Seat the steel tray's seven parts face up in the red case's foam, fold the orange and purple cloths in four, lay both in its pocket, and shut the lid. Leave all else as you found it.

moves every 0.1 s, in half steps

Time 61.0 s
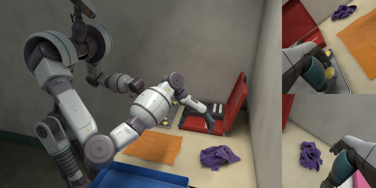C522 R564646505500600500594500467119t521486652i530630654m506630655e460637442 L518690607502600499405503532048t521476653i530407655m506407654e410648696

Lt500502500
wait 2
Lt500498500i500502500m500501500
Lt500495500i500505500m500505500
hold
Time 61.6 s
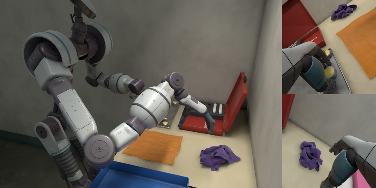C522 R564646505500600500594500467119t521486652i530630654m506630655e460637442 L518691607503600499405503532044t521474653i530410655m506410654e409648696

Lt500495500i500505500m500505500
Lt500496500i500505500m500505500
Lt500496500i500505500m500505500
Lt500501500i500499500m500505500
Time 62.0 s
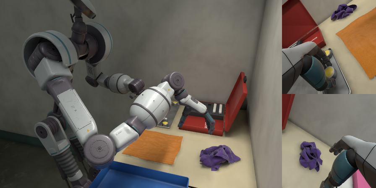C522 R564646505500600500594500467119t521486652i530630654m506630655e460637442 L518691607503600499405503532036t521472654i530414655m506416654e409648696

Li500499500m500505500
Lm500501500
Lt500491499i500506499
Lt501486497i500509498m500501499
